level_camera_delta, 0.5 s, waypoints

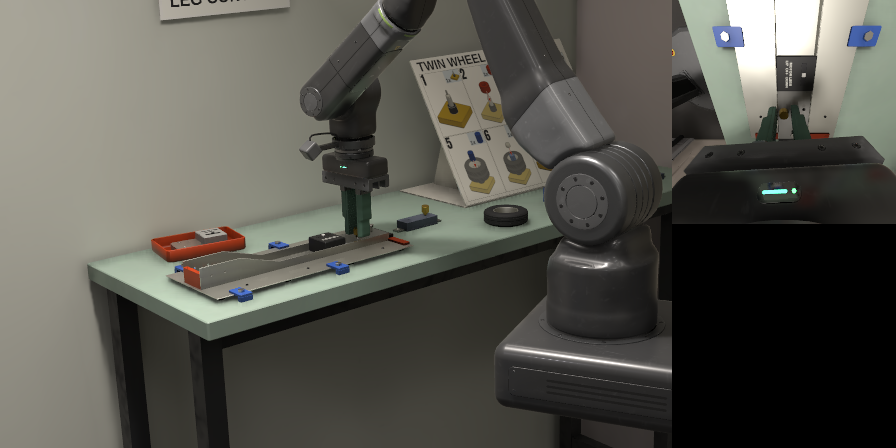R 13 496 1768, 0 100 0, -67 0 74, 19. Camera 535, -1 27 96, 100 5 0

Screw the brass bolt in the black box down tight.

R500499500500378500500
